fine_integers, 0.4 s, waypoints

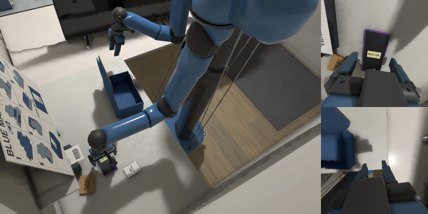R 384 -208 943, 18 11 -98, 51 -86 0, 42. L 439 377 836, -1 0 -100, -89 -45 1, 94. Base. Camera 324 724 1877, -15 -50 -85, -99 11 11
38416,-20815,94323,-29625,-8078,-3188,4242,43937,37726,83622,26705,-16461,-50,9400,0,0,0

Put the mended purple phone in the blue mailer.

38414,-20819,94318,-29627,-8079,-3189,4242,43897,37791,81313,26635,-16581,-46,9400,13,14,0
